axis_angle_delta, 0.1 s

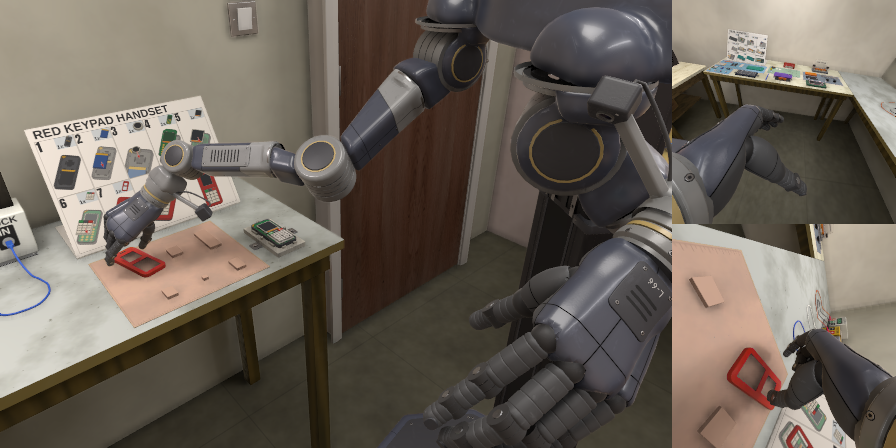R 728 -213 862, 39 -32 -86, 63 77 0, 40, tips 15 9 125, 15 85 125, 6 44 74, -10 41 66, -21 39 59. L 250 421 1136, 61 -33 -72, -52 -85 -5, 96, tips 15 12 123, 21 -106 124, 4 -106 125, -13 -107 122, -28 -104 102. Base. Camera 366 669 1401, -7 -87 -49, -100 9 -1

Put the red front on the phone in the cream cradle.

right position: -0.9 -1.6 -0.7; rotation: 0.58 -0.31 -0.76 0.7; gripper: 4.0; thumb: 0.0 0.0 0.0; index: 0.0 0.0 0.0; middle: 0.0 0.0 0.0; ring: 0.0 0.0 0.0; little: 0.1 0.0 0.0
left position: 0.0 0.0 0.0
base: 0.0 0.0 0.0
